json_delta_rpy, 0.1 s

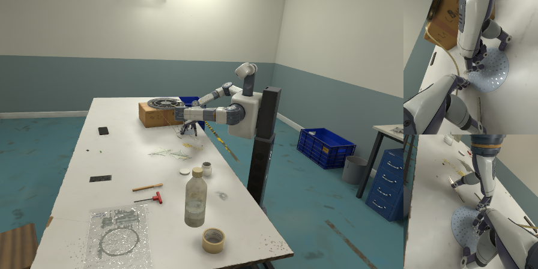R 543 -127 2, 1 8 -100, 0 100 8, 35, tips 16 12 110, 15 80 110, 6 44 74, -10 40 66, -22 39 60. L 484 -20 18, -11 26 -96, -99 -3 10, 96, tips 15 12 123, 20 -106 124, 4 -106 125, -12 -107 122, -28 -104 102. Base. Camera -409 1685 822, 39 -84 -38, -90 -44 6

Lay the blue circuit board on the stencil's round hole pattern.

{"right": {"position": {"x": -1.0, "y": 0.1, "z": 1.8}, "rotation": {"roll": 0.6, "pitch": 0.1, "yaw": -0.1}, "thumb": {"thumb_x": 0.3, "thumb_y": 0.6, "thumb_z": -1.1}}}
